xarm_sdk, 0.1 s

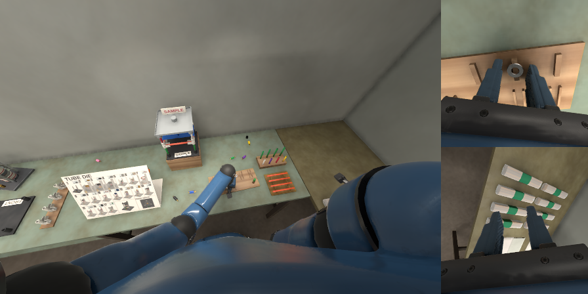R 175 -559 310, 13 -45 -88, 52 -73 45, 36. L 419 -110 26, 0 0 -100, 27 96 0, 36. Base. Camera 102 -14 901, 58 -11 -81, -19 -98 0
right.set_servo_cartesian([175.0, -558.9, 309.5, 153.0, 8.2, 31.4])
right.set_gripper_position(329)
left.set_servo_cartesian([419.2, -110.4, 25.8, -180.0, 0.2, 164.3])
left.set_gripper_position(328)
base.move(0.0, 0.0, 0.0)

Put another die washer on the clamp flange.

right.set_servo_cartesian([175.0, -558.8, 309.6, 153.0, 8.2, 31.4])
left.set_servo_cartesian([419.6, -109.6, 25.4, -180.0, 0.2, 163.8])
left.set_gripper_position(84)
base.move(0.0, 0.1, 0.0)
